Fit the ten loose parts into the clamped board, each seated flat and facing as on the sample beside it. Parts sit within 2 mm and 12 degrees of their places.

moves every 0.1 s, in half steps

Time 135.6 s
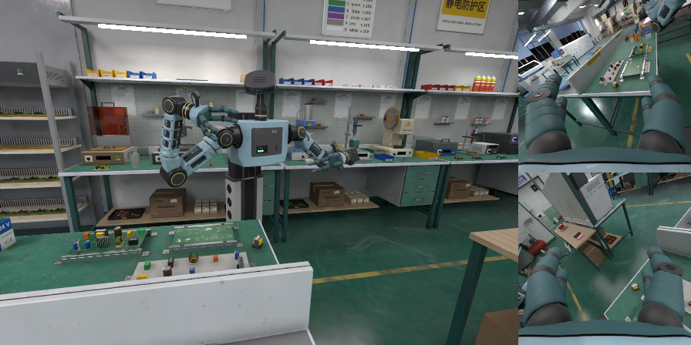C515 R471514466589529466456543421112t519434631i519566631m481566631r481434631e409571504 L574559516422507438446543572112t519566631i519434631m481434631r481566631e603577622

R500498502 L500500502
R500496502 L500496502
R498488502e500488500 L500486502e500488500
R499476504e500476500 L498474502e500476500
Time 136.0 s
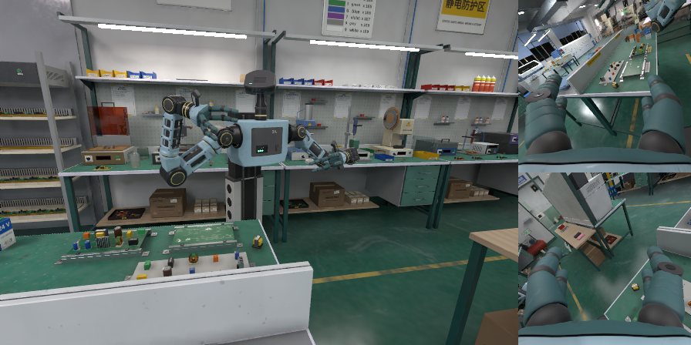C515 R471514465589529466456543421112t519434631i519566631m481566631r481434631e409570504 L574558516422507438446543572112t519566631i519434631m481434631r481566631e603576622

R499460504e500462500 L498460502e500460500
R501448504e500450498 L498448502e500452500
R500436502e497438494 L500436502e502444498
R500434502e497436496 L500436502e502442498
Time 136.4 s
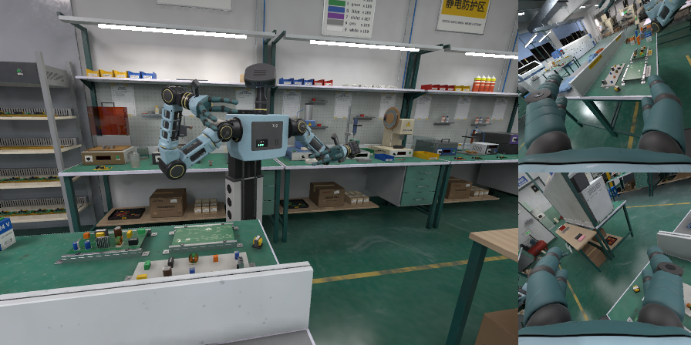C515 R471504466589529466456543421112t519434631i519566631m481566631r481434631e408562504 L574548516422507438446543572112t519566631i519434631m481434631r481566631e603569622

R498436502e497438496 L500438502e502442500
R498442502e500444498 L499442504e500444500
R498444502e500446500 L499444504e500446500
R501444504e500446500 L500444502e500446500
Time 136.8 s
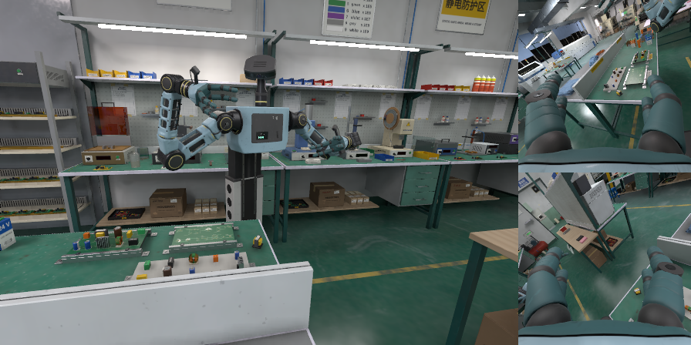C515 R471494465589529466456543421112t519434631i519566631m481566631r481434631e408552503 L574538516422507438446543572112t519566631i519434631m481434631r481566631e603559622

R501444504e500446500 L500444502e500446500
R501448504e500448502 L500448502e500446500
R498448502e500450502 L498448502e500448500
R498448502e500450502 L498448502e500448500
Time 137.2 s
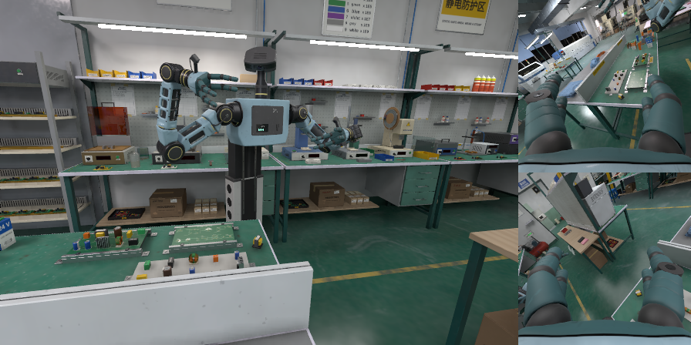C515 R471485466589529466456543421112t519434631i519566631m481566631r481434631e408543503 L574529516422507438446543572112t519566631i519434631m481434631r481566631e604550622

R498448502e500450502 L498448502e500448500
R498446502e500448500 L500448502e500448500
R500448502e500448500 L501448504e500448500
R501448504e500448500 L501448504e500450500
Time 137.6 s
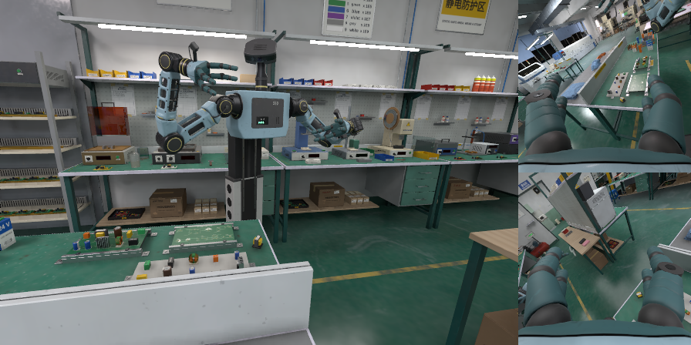C515 R471476465589529466456543421112t519434631i519566631m481566631r481434631e408534503 L574521516422507438446543572112t519566631i519434631m481434631r481566631e604541622

R501450504e500450500 L500450502e500450500
R499452504e502454502 L498452502e498452500
R498460502e505460507 L498460502e496452501
R498472502e505474507 L498472502e496466503
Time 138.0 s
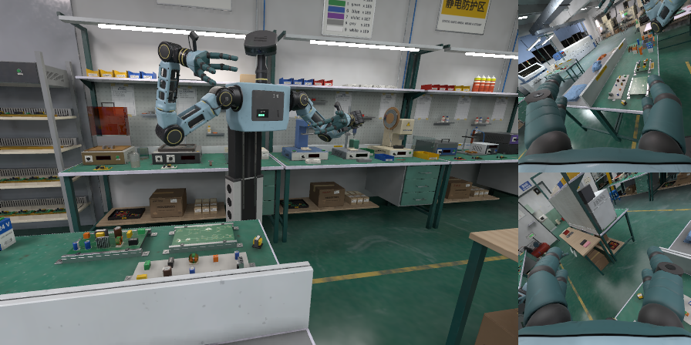C515 R471469465589529466456543421112t519434631i519566631m481566631r481434631e408526504 L574513516422507438446543572112t519566631i519434631m481434631r481566631e603533622

hold
hold
L500498502
hold
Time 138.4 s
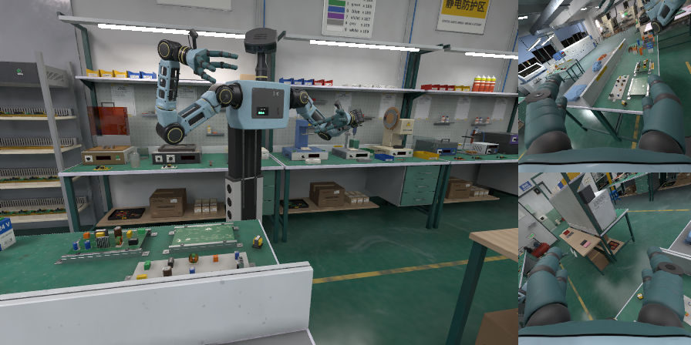C515 R471468465589529466456543421112t519434631i519566631m481566631r481434631e409524504 L574512515422507438446543572112t519566631i519434631m481434631r481566631e603530622

hold
L499498504
hold
B501504493
B502513478
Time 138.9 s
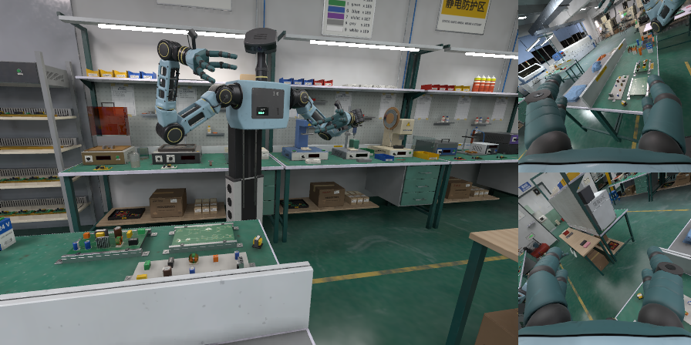C515 R471468466589529465455543422112t519434631i519566631m481566631r481434631e409524505 L573512515422507438446543573112t519566631i519434631m481434631r481566631e604530622

B505525460
B507534446
B508539437
B509541434
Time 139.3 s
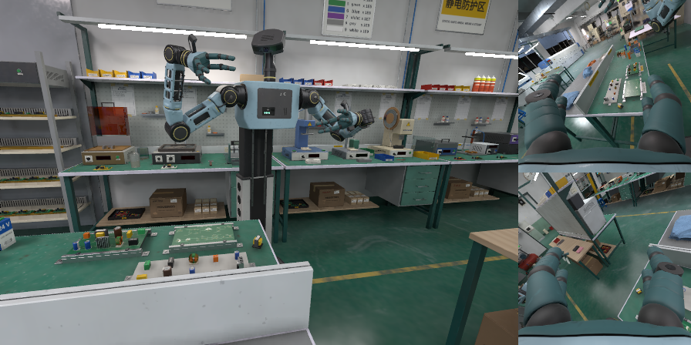C515 R466468476583529453444543429112t519434631i519566631m481566631r481434631e410524523 L575512510414507450458543580112t519566631i519434631m481434631r481566631e620530611

B509540436
B507534444
B505526457
B503515475
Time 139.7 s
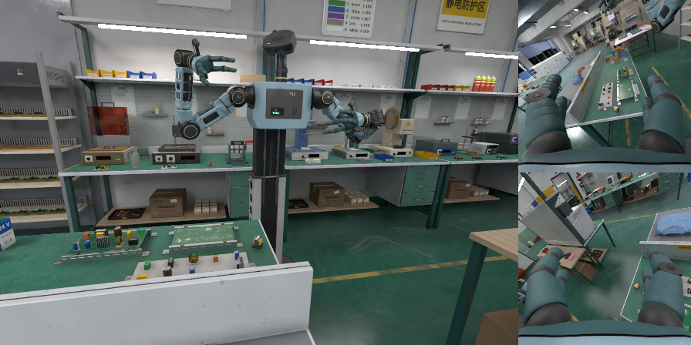C515 R464468488573529439433543440112t519434631i519566631m481566631r481434631e415524544 L577512503406507466472543586112t519566631i519434631m481434631r481566631e637530595

B502506490
B504503496
B509506493
R502500500 B515510486
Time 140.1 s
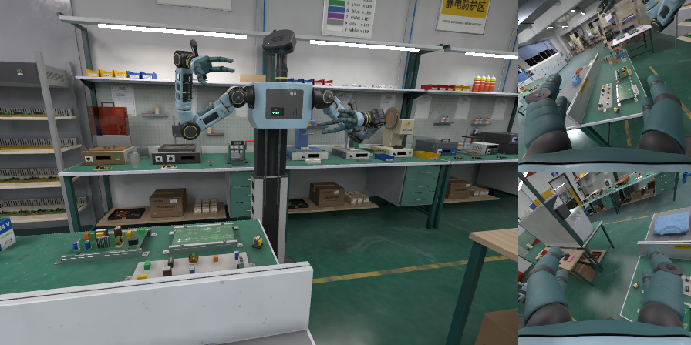C515 R462468488573529438432543441112t519434631i519566631m481566631r481434631e417524545 L575512501406507468474543586112t519566631i519434631m481434631r481566631e640530591

B520514481
B525518476
B531522472
B536525467
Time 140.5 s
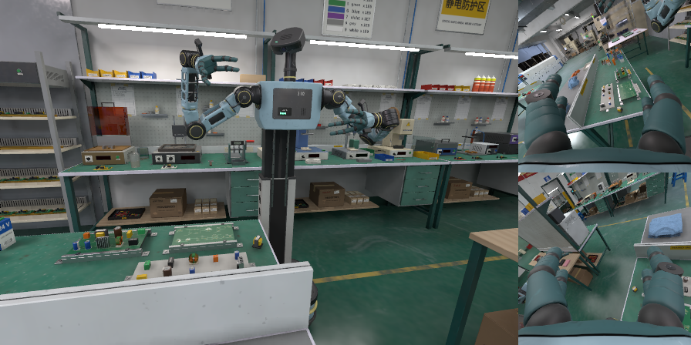C515 R466468484567529432427543446112t519434631i519566631m481566631r481434631e424524545 L580512487403507475481543588112t519566631i519434631m481434631r481566631e649530575

B540527462
B544530458
B548532455
B551534453
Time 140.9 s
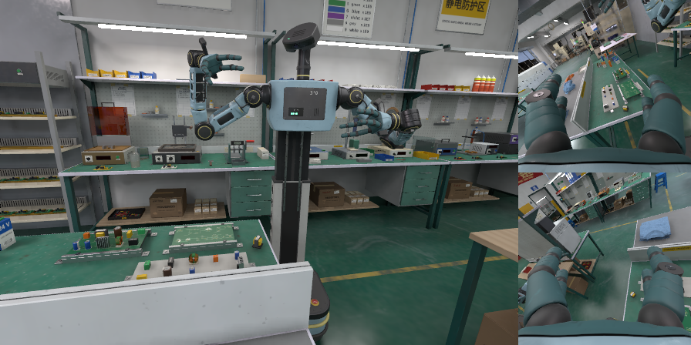C515 R470468477558529424421543456112t519434631i519566631m481566631r481434631e436524543 L584512466401507488492543590112t519566631i519434631m481434631r481566631e663530545

B554536450
B557538447
B559539445
B561540444
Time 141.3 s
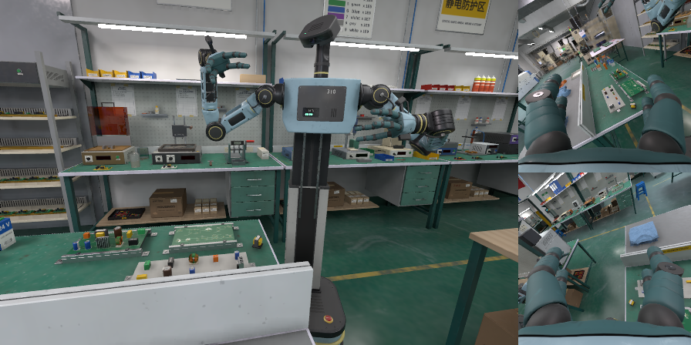C515 R475468467545529416415543469112t519434631i519566631m481566631r481434631e451524537 L585512438400507503506543590112t519566631i519434631m481434631r481566631e675530505

B562541443
B563541442
B563541442
B562541443
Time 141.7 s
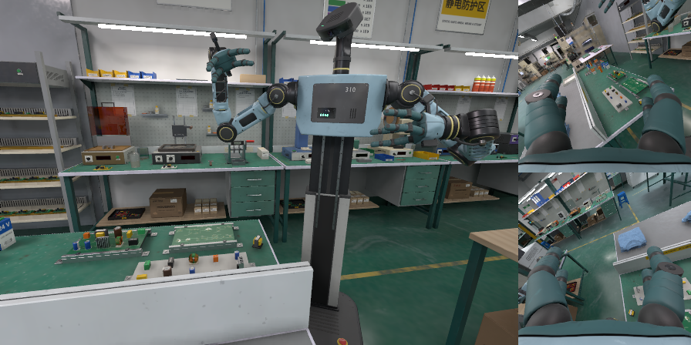C515 R478468455530529409411543484112t519434631i519566631m481566631r481434631e466524529 L582512408402507520521543588112t519566631i519434631m481434631r481566631e682530459

B561540444
B559539445
B557538447
B554536449
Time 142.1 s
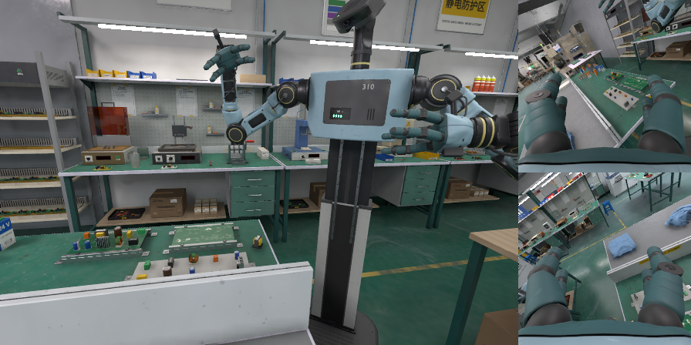C515 R479468444515529406410543499112t519434631i519566631m481566631r481434631e479524519 L573512381407507536535543583112t519566631i519434631m481434631r481566631e680530414

B552534452
B548532455
B544530459
B540527462
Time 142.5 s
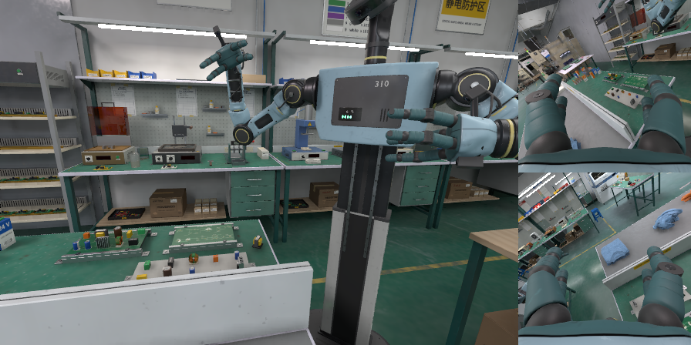C515 R478468435503529404410543510112t519434631i519566631m481566631r481434631e488524509 L563512360412507548546543578112t519566631i519434631m481434631r481566631e674530378

B536525466
B531522471
B526518476
B520514481
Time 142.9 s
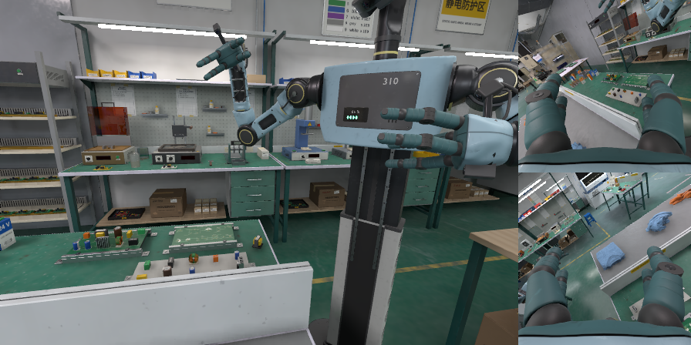C515 R477468429495529405412543518112t519434631i519566631m481566631r481434631e493524502 L556512348417507555552543574112t519566631i519434631m481434631r481566631e667530355

B515511486
B509507491
hold
hold
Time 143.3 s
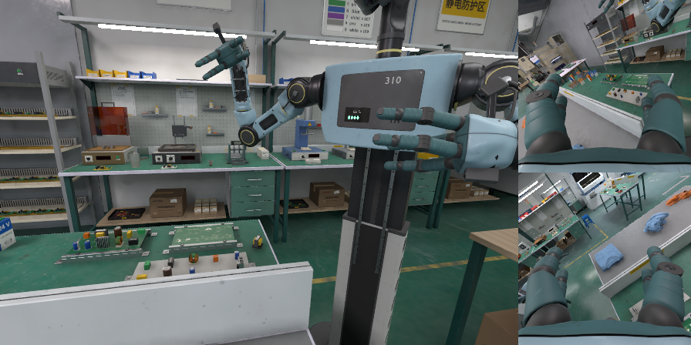C515 R476468428493529405412543520112t519434631i519566631m481566631r481434631e495524500 L554512344418507557554543573112t519566631i519434631m481434631r481566631e664530348

hold
hold
hold
hold
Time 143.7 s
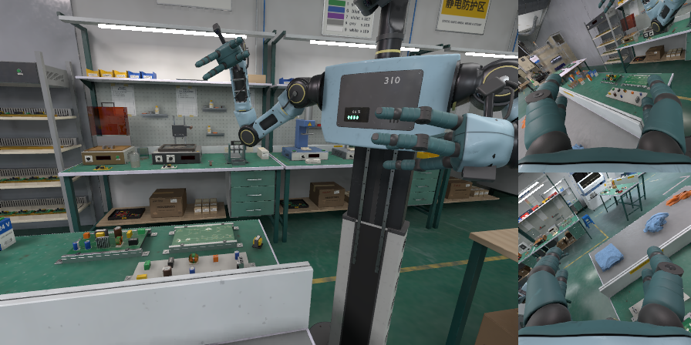C515 R476468429493529405412543519112t519434631i519566631m481566631r481434631e495524500 L554512345418507556554543573112t519566631i519434631m481434631r481566631e664530348

hold
hold
hold
hold
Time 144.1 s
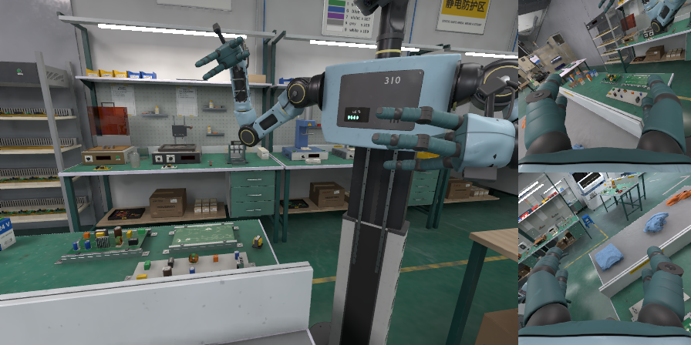C515 R476468429493529405412543520112t519434631i519566631m481566631r481434631e495524500 L554512345418507556554543573112t519566631i519434631m481434631r481566631e664530348

hold
hold
R504498499
R508494497497498496500
R516486489492494487500
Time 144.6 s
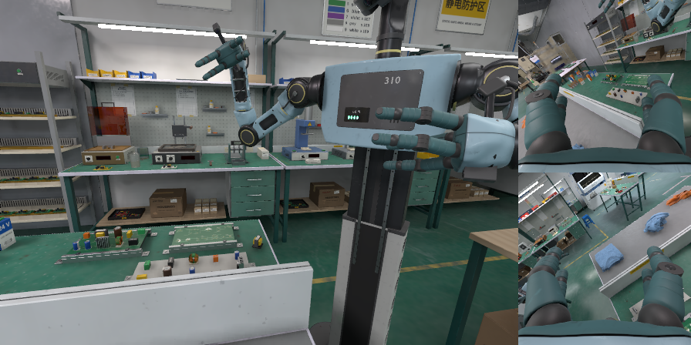C515 R476468428493529404412544519112t519434631i519566631m481566631r481434631e495524500 L554512345418507556554543573112t519566631i519434631m481434631r481566631e664530348

R525476478484490476500e501496506
R535464466476486463500e504494510
R546452458471480448500e504492512
R554438455466474430500e502492512
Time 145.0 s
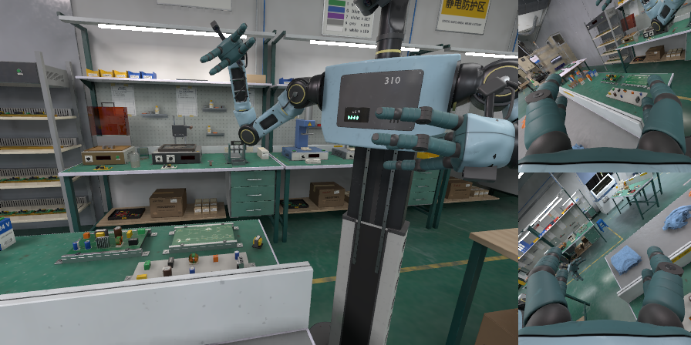C515 R481462423505518402421561507112t519434631i519566631m481566631r481434631e495523501 L554512345418507556554543573112t519566631i519434631m481434631r481566631e664530348

R554426457461468411500e502490512
R546414460460464391500e502490512
R529406465461460371500e505488515
R503402471462456350500e505486515
